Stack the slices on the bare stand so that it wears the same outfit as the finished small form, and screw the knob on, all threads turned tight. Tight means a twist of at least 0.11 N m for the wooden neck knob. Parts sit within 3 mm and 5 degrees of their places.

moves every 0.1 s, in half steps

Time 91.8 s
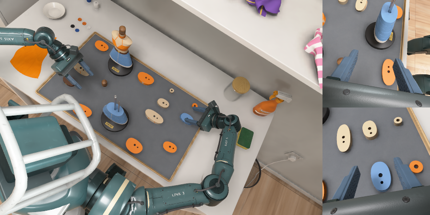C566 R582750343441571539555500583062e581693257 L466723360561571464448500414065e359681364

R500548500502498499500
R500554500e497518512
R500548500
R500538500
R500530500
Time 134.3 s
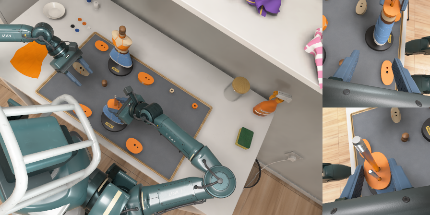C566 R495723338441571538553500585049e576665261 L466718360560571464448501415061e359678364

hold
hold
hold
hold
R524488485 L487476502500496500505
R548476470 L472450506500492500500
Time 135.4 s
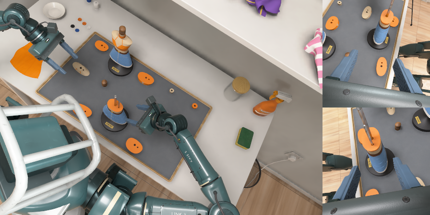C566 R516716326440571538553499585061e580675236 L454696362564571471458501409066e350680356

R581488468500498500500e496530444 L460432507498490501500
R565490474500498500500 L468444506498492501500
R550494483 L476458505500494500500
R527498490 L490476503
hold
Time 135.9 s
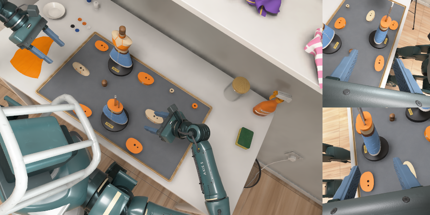C566 R532713320440570537552500585061e579681225 L446682364566571476465501406066e348680353

R501500502 L500500500
hold
hold
B500505500
B501513499
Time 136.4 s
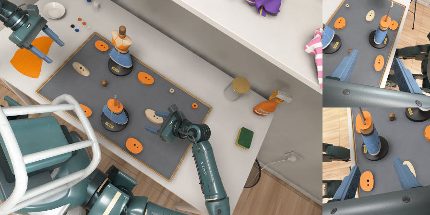C566 R532713320440570537552500585061e578681226 L446682364566571476465501407066e347680353

B502521498
B503526497
B503528497
B503526498
B502519498
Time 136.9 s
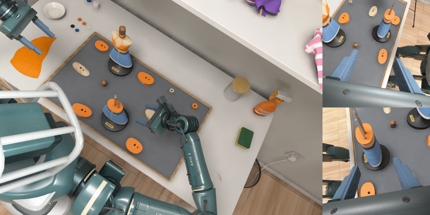C566 R521713328440571538553500585061e568681233 L436682372566571475464501407066e338680362

B501510499
hold
hold
hold
hold
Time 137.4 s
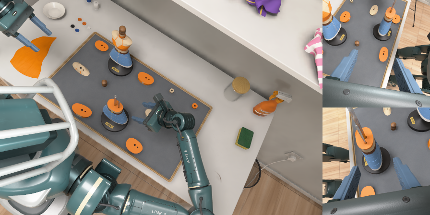C566 R520713329440571538553500585061e566681234 L434682373566571475464501407066e336680364

hold
L513522518500502503500
L526544538501504504500
L535560551502506506500
L540568558503506508500
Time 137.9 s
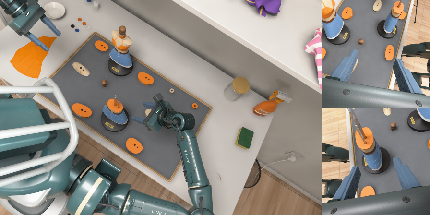C566 R520713329440571538553500585061e566681234 L440692381562573473460500408066e339678367

L541570559503506508500
L539570560503506508500
L540570562505504506500e550486535
L540572562505504506500e552488534
L539570560505506506500
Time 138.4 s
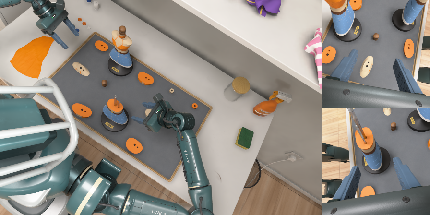C566 R520713329440571538553500585061e566681234 L451711398556578472455500411066e352675377

L539570560505506506500
L540570562505506506500
L540570562505506506500
L542570561505506506500
L542570561505504506500
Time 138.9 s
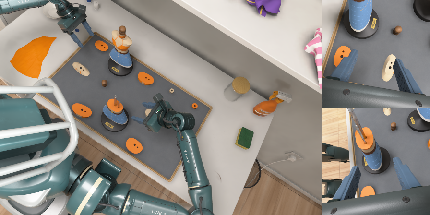C566 R520713329440571538553500585061e566681234 L462730414549582471450500414066e371678386

L540570562505504506500
L539568560505506506500e591526520
L538564559505506506500
L536558556505504506500
L527548544504504505500
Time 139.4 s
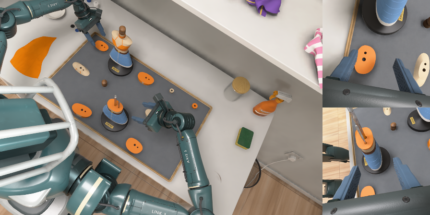C566 R520713329440571538553500585061e566681234 L472747430543586471445499416066e395687391

L521534532504502502500
L513518518
hold
hold
hold
L500522497
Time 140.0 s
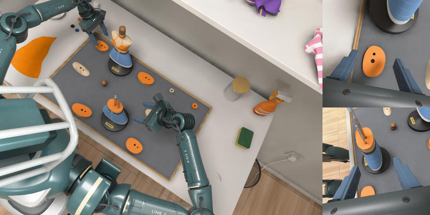C566 R520713329440571538553500585061e566681234 L474750433542586472445500417066e404691391

L501544494
L502552493
L503544498
L502536499
L500530500
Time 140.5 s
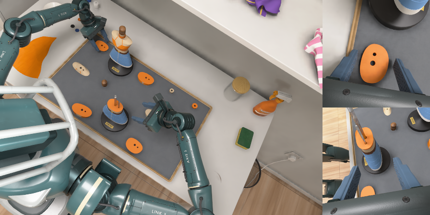C566 R520713329440571538553500585061e566681234 L475762432542586472445500417066e405697390

L498516501
hold
hold
L500500500501500502496
hold
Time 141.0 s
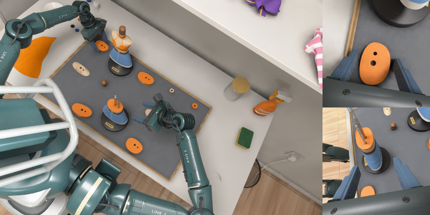C566 R520713329440571538553500585061e566681234 L475764432542587473445500416062e405698390

hold
L500500500498500501496
hold
L502500499500502500496
hold
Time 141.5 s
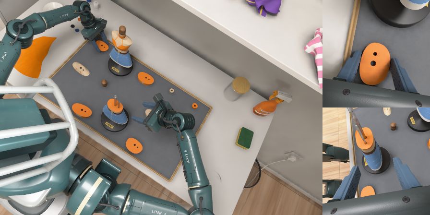C566 R520713329440571538553500585061e566681234 L475764432541587472444500417054e406698390

L500500500500500500496
hold
L500500500500500500496
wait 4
L500468497
L500436490
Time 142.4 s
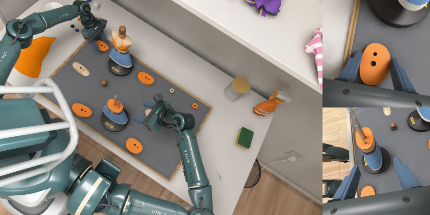C566 R520713329440571538553500585061e566681234 L475762431541587472444500417051e405697390

L500418470
L501420447499500498500e444436504
L504424430
L503430419
L503432413
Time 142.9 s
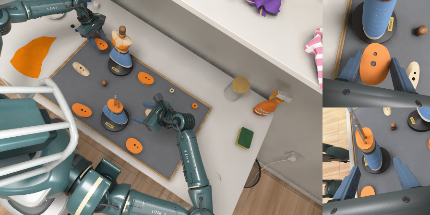C566 R520713329440571538553500585061e566681234 L475741417542587473445500417051e391681390

L503434413
L503434413498498501500
L503434413
L503432413e475454483
L505432415e481454481
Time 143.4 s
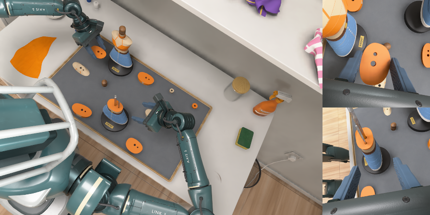C566 R520713329440571538553500585061e566681234 L476723394542587473446500416051e381669387

L505434415e484458482
L505434415499500498500e487462482
L505434415e493458480
L506436414
L514438411
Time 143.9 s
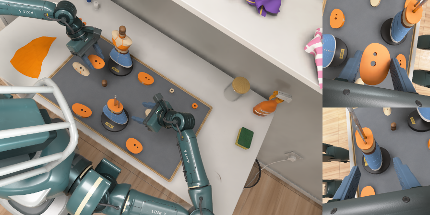C566 R520713329440571538553500585061e566681234 L477706371542587473446500416051e378657381

L519442411
L528448410
L538454410
L553468414500498500500e560452473
L564484421e570456471
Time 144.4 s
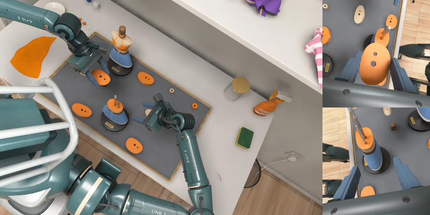C566 R520713329440571538553500585061e566681234 L486693347542587474446500416051e389645375

L566494432e573468474
L559502445e563480478
L538514464e543490488
L519522481e522498496
L506516495
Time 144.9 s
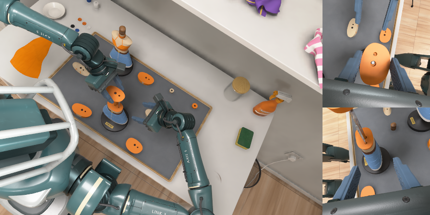C566 R520713329440571538553500585061e566681234 L498695334542587474447500415051e403640371

hold
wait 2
L498500501
L497500500
L497504500
L499506498
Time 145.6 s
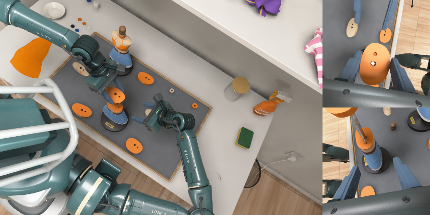C566 R520713329440571538553500585061e566681234 L498696334542587474447500415051e403641371

L500510500
L500510500
L500510500
L500510500
L500510500
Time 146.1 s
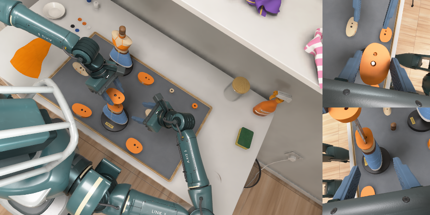C566 R520713329440571538553500585061e566681234 L498699334542587474447500415051e403641371

L500510500
L500510500
L500510500
L500508500
hold
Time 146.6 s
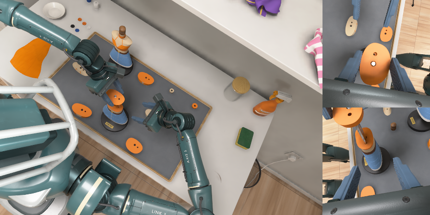C566 R520713329440571538553500585061e566681234 L498701334542587474447500415051e404642372

hold
hold
L500514500
L500528500499500498500
L500542500
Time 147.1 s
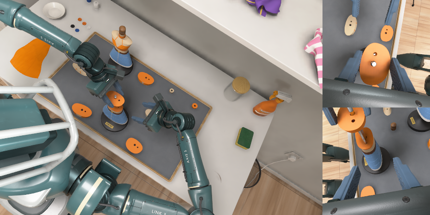C566 R520713329440571538553500585061e566681234 L498705334543586473447500415051e404643372

L500548500
L500556500
L500560500e518510504
L500550500e516506501
L499534498e513504501
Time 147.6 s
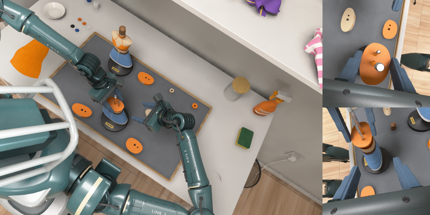C566 R520713329440571538553500585061e566681234 L498719334543586473447500415051e408646374

L499516498e506504501
Le503502500
hold
hold
L500502500500502500516
hold
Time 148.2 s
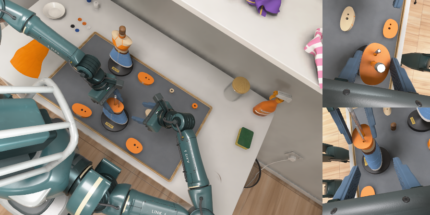C566 R520713329440571538553500585061e566681234 L498721334543586473446500416053e409646374

hold
hold
hold
hold
R498526487501502502500 L476488515
R494552472 L452476533
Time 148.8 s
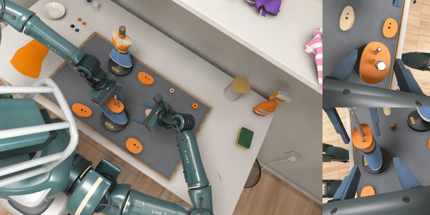C566 R520715328440570538554500584061e565682233 L496720335543586473446500416067e407646375

R492570462501504504500 L435470543
R492580459502504506500 L429470549e408510510
R494584455504504505500 L427476556500498503500
R494584455504504505500 L424482563
R492578459502504503500 L427488566500498500500
